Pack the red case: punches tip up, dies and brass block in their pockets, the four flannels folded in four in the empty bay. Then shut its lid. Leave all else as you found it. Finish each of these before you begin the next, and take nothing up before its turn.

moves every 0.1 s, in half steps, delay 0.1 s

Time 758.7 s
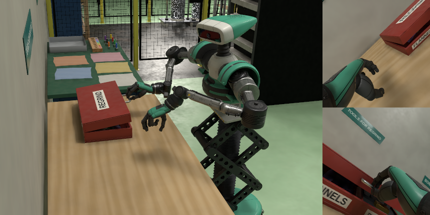C524 R459707736423560479442420484004t515535625i523554625m507554624r490542556l478541551e524673832 L494703639490600500599510508050t515485624i524421625m506421625r490460566l479461560e596663595

R506514499
R506514499502500498500
R506514499
R506514499
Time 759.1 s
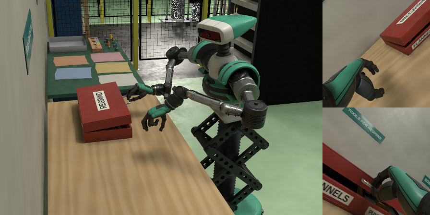C524 R459709736423560479442420484004t515535625i523554625m507554624r490542556l478541551e524674832 L494703639490600500599510508050t515485624i524421625m506421625r490460566l479461560e596663595

R506514499
R506514499
R506514499
R506514499
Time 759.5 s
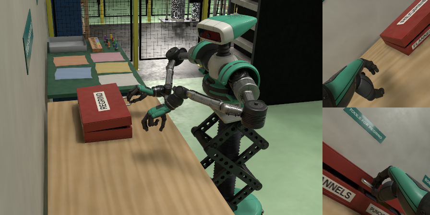C524 R460712736423560479442420484004t515535625i523554625m507554624r490542556l478541551e524675831 L494703639490600500599510508050t515485624i524421625m506421625r490460566l479461560e596663595

R504514499
R504514499
R504512499
R504514499
